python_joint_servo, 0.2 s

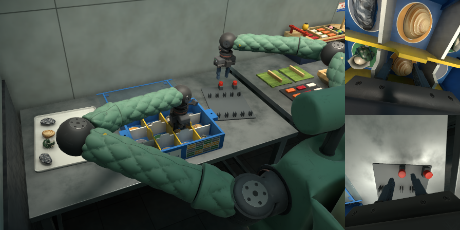R joints 109 36 -108 86 -75 85 -132, 882 -184 91, 0 0 -100, 0 -100 0, 44. L joints 112 54 -111 127 98 -80 -18, 608 207 23, 0 0 -100, -100 -3 0, 51. Torso joints 469. Base. Camera -316 689 929, 71 -34 -61, -41 -91 4
right.servo_j([1.907, 0.622, -1.877, 1.506, -1.301, 1.480, -2.311])
right.gripper.move(0.044)
left.servo_j([1.960, 0.938, -1.938, 2.219, 1.719, -1.393, -0.316])
left.gripper.move(0.051)
torso.move(0.469)
base.move(0.000, 0.000, 0.000)

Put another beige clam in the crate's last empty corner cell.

left.servo_j([1.961, 0.940, -1.938, 2.220, 1.719, -1.394, -0.316])
left.gripper.move(0.053)
